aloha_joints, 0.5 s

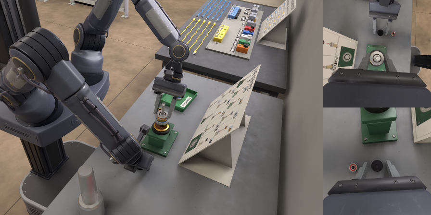R joints 4 46 -6 98 23 40 63, 484 -141 19, 0 50 -87, 100 0 0, 54. L joints -33 42 -27 92 35 52 80, 497 4 147, 0 -49 -87, -100 0 0, 41. Torso joints 481. Base. Camera 715 -659 747, -25 73 -64, 92 38 8
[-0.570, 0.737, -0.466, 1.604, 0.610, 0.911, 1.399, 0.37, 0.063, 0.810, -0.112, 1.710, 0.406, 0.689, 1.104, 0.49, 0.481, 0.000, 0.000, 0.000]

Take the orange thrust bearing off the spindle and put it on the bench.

[-0.636, 0.650, -0.508, 1.531, 0.540, 1.049, 1.518, 0.28, 0.002, 0.703, -0.142, 1.718, 0.381, 0.782, 1.177, 0.49, 0.482, 0.000, 0.000, 0.000]
